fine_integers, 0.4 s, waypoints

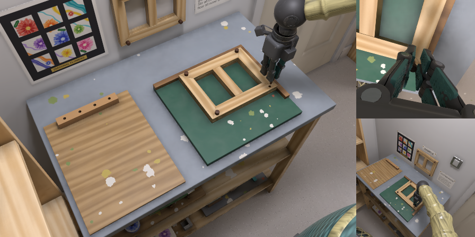R 567 -366 96, 0 1 -100, -18 -98 -1, 12. Base. Camera 232 304 890, 41 -36 -84, -66 -75 0
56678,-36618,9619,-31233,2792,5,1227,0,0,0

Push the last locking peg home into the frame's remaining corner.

56482,-36411,8227,-31260,2639,-16,47,38,2,2
